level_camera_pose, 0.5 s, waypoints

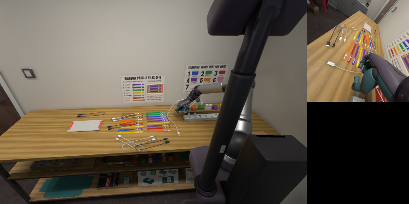R 234 695 951, 0 100 -9, -100 0 3, 15, tips 17 26 106, 17 68 108, 6 43 74, -10 40 66, -21 39 59. Base. Camera 823, 0 52 85, 100 0 0
R558674488500600491400500503015t500500500i500500500m500500500r500500500l500500500 B500500500

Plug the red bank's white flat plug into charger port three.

R557684475497587450400500507015i500501500
